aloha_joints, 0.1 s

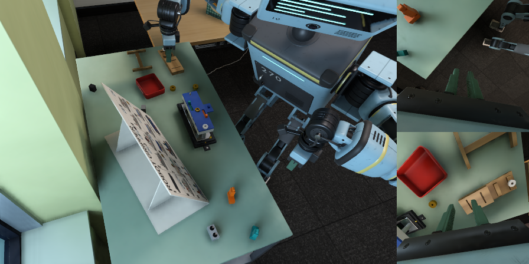R joints 116 110 -80 138 -86 90 -113, 281 -456 96, 1 0 -100, -63 -78 -1, 38. L joints 125 56 -81 134 99 -97 -9, 376 219 129, 0 0 -100, -100 -5 0, 19. Torso joints 330. Base. Camera 942 231 874, -48 -34 -81, -67 74 9
[2.177, 0.979, -1.418, 2.339, 1.724, -1.689, -0.153, 0.17, 2.028, 1.913, -1.404, 2.402, -1.500, 1.578, -1.967, 0.35, 0.330, 0.000, 0.000, 0.000]

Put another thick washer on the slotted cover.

[2.173, 0.978, -1.421, 2.338, 1.720, -1.688, -0.152, 0.17, 2.046, 2.056, -1.465, 2.346, -1.523, 1.551, -2.081, 0.35, 0.332, 0.000, 0.000, 0.000]
